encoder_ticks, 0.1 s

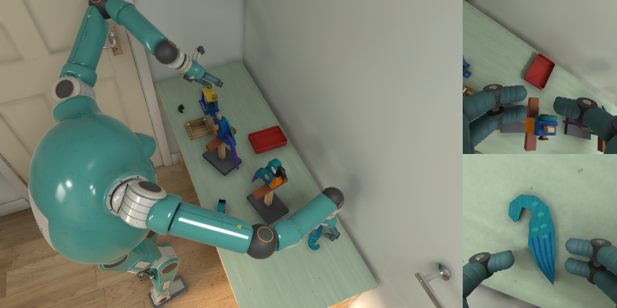R joints 62 63 -53 58 81 -77 -100, 544 -476 31, 0 -1 -100, -28 96 0, 50, tips 0 -34 131, 12 33 132, -12 33 132. L joints 127 68 -90 128 -106 65 21, 489 82 360, 62 -19 -76, 15 -92 36, 25, tips 0 22 130, 12 -21 131, -12 -20 131. Torso joints 458. Base. Camera -30 -747 1249, 34 49 -80, 81 -59 -1
2759,2769,1444,2705,2969,1169,906,50,0,-34,131,12,33,132,-12,33,132,3491,2823,1023,3501,841,2786,2288,25,0,22,130,12,-21,131,-12,-20,131,458,0,0,2048

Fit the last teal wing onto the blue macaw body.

2747,2745,1439,2682,2957,1193,907,43,0,-31,129,12,30,131,-12,29,131,3483,2821,1019,3500,836,2782,2290,26,0,22,130,12,-21,131,-12,-20,131,459,0,0,2048
